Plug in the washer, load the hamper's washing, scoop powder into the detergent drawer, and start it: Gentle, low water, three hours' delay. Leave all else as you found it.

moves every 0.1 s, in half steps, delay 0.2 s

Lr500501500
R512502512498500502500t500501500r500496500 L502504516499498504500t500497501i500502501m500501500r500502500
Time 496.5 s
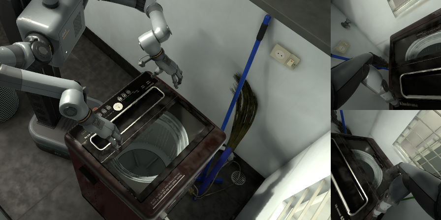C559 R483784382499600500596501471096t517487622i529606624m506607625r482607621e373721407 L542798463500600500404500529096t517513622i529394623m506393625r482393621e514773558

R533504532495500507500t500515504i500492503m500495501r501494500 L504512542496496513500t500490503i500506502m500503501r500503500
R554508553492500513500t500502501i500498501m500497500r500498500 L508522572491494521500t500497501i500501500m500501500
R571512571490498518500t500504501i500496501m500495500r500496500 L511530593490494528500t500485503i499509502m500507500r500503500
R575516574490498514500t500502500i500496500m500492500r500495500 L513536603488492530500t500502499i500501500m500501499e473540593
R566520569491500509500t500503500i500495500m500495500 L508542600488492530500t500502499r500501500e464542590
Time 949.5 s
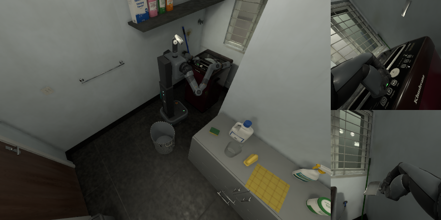C552 R678739596552569550584450481000t517537623i523545620m506557624r486542556e581777530 L612783689544590499410544502000t523456581i524452624m506457575r487460567e489772727

hold
hold
R493506523506496500500 L496476501i500501500
R482514548513494502500 L492454501500498500500
R473518572520492502500 L495458497501488497500
R468520588524490503500 L500472494505478496500
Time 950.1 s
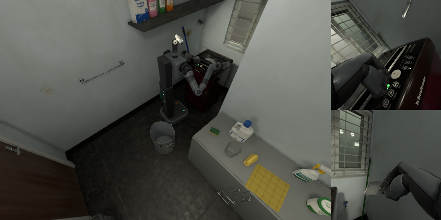C552 R677740599551568553585451481000t517537623i523545620m506557624r486542556e580780532 L611779689544590499410544502000t523456581i524452624m506457575r487460567e489770729

R468520595525488505500 L504474492507470496500
R466516595523488507500e502530550 L503466497506464500500
R465512593521490508500e506526551 L501456510502464506500
R464506594521492508500e506524557 L497450524497466511500
R462502597520492510500 L490444547494472519500
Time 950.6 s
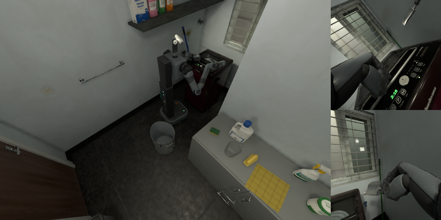C552 R668745623543557570589459479000t517537623i523546620m506557623r486542556e580789546 L611770689544589513413545482000t523456581i523453624m506457575r487460567e501776724

R462498597519490513500 L480444568489480523500e535468518
R462494597517492513500 L471452583485488520500e501472523
R462490595517492513500 L465464593484492516500e473482519
R460488591515492514500 L461480599486498509500e449494512
R462486584513492515500 L461494599488502502500
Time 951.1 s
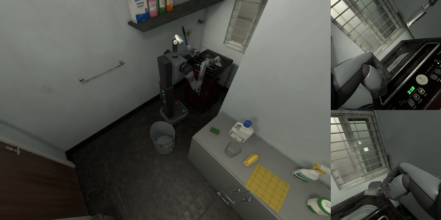C552 R658744649532547582594472479000t517537623i523546620m506557623r486542556e583793564 L606757705526596511412528461000t523456581i523453624m506457575r487460567e507771728

R469488571511492513500 L462508595489502499500
R474488555509494510500 L465516587491504497500
R485494530 L472522575494504494500
R495496510 L477520558496502493500
R501500497501500502500 L487512532
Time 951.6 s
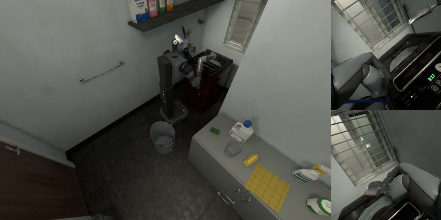C552 R649741669522541589597485483000t517537623i523546620m506556623r486542556e585793578 L596758730525597500411523460000t523456581i523453624m506457575r487460567e489773727

hold
R501500497
hold
hold
L498500501
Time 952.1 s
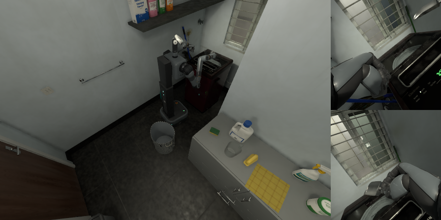C552 R649741669522541589597486483000t517537623i523546620m506556623r486542556e585793579 L594760736528596499412525460000t523456581i523453624m506457575r487460567e486774725

B500500499
B499500495
B497500488
B495500480
B494500474
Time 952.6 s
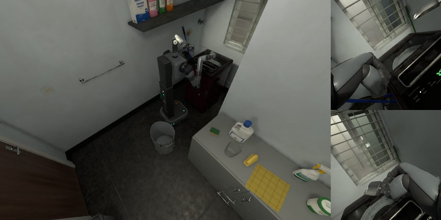C552 R650741667523541588597486481000t517537623i523546620m506556623r486542556e584793577 L595760735527596498411525462000t523456581i523453624m506457575r487460567e488774725

L501498496 B492500469
R501500497 B491500463
B490500458
B489500452
B487501447
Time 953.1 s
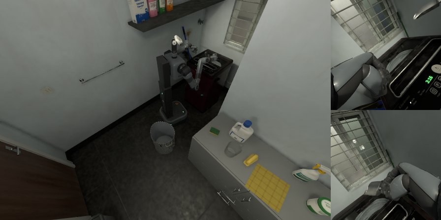C552 R652741648533541585594486470000t517537623i523546620m506556623r486542556e575793565 L605760722527596495407525472000t523456581i523453624m506457575r487460567e499774725

R499498496 B486501441
L499498498 B486501438
B485501434
L502500499 B484501429
L499500498 B483501425
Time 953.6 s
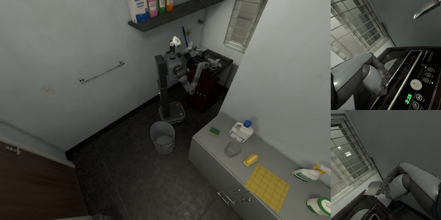C552 R649741613551541576586486451000t517537623i523546620m506556623r486542556e556793548 L620760695525596490403525493000t523456581i523453624m506457575r487460567e517774721

B482502422
B481502419
B481502418
B481502418
B481502417
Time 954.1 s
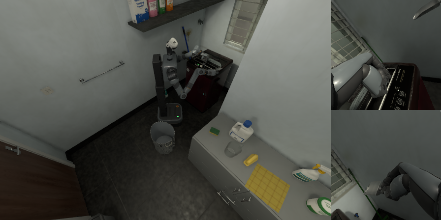C552 R634741567570541558568486428000t517537623i523546620m506556623r486542556e525793532 L630760654521596483405525521000t523456581i523453624m506457575r487460567e540774709

B481502416
L500500500 B480502415
R497500499 B481502415
B481502417
B481502418
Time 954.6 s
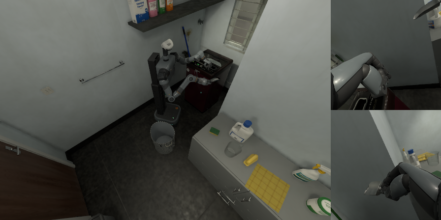C552 R603741526585541533542486410000t517537623i523546620m506556623r486542556e489793527 L627760609515596477417525550000t523456581i523453624m506457575r487460567e558774690

B482502420
B483502423
B483502426
B484502430
R501498502 B485502434
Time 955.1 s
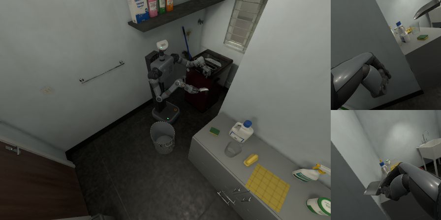C552 R563741497591541506513486402000t517537623i523546620m506556623r486542556e455793532 L611760570507596473436525573000t523456581i523453624m506457575r487460567e570774667

B486502438
R503500501 L501500502 B487502443
B489502449
B490502453
R503500501 L503500501 B491502458
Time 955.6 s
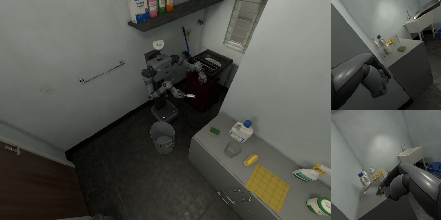C552 R527741484590541484489486402000t517537623i523546620m506556623r486542556e431793543 L590760543501596473455525586000t523456581i523453624m506457575r487460567e573774648

B492502464
B493502471
B495502476
B497502482
R504500501 L503500501 B498502488
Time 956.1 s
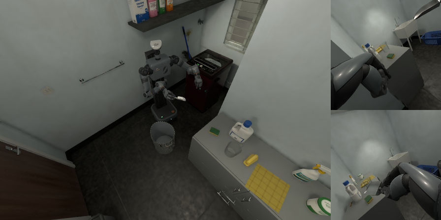C552 R505741480587541472476486404000t517537623i523546620m506556623r486542556e419793551 L576760531497596473467525591000t523456581i523453624m506457575r487460567e574774638

B499502493
B500502493
B501502489
B501502481
R497500497 B501502473
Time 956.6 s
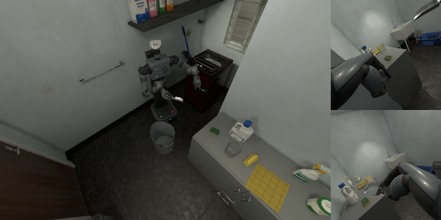C552 R501741480586541469473486405000t517537623i523546620m506556623r486542556e417793553 L573760528496596473470525592000t523456581i523453624m506457575r487460567e574774635

R495500497 B501502467
L497500499 B502501461
B503501456
B503501450
L499500498 B503501445
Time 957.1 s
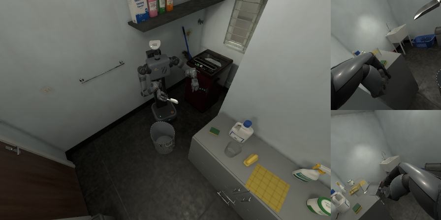C552 R485741475582541460462486408000t517537623i523546620m506556623r486542556e409793558 L562760515493596473480525595000t523456581i523453624m506457575r487460567e574774620

R498500501 B504501439
R496500501 L496498501 B504501434
B504501428
B505501424
R498498501 B506501421
